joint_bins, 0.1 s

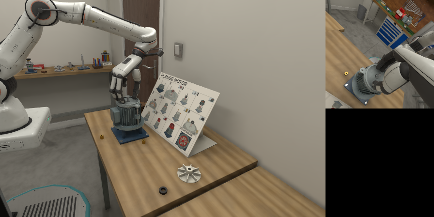R joints -1 33 75 -63 134 109, 576 -62 197, 1 0 -100, -92 -39 -1, 46, tips 21 33 176, 34 100 178, 9 100 178, -14 57 94, -30 55 85. Torso joints 504. Base. Camera 459 -889 512, 30 86 -41, 95 -32 3

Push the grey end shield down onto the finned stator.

128 128 129 129 126 130 86 128 128 128 128 128 128 128 128 128 128 128 128 128 128 128 128 128 128 128
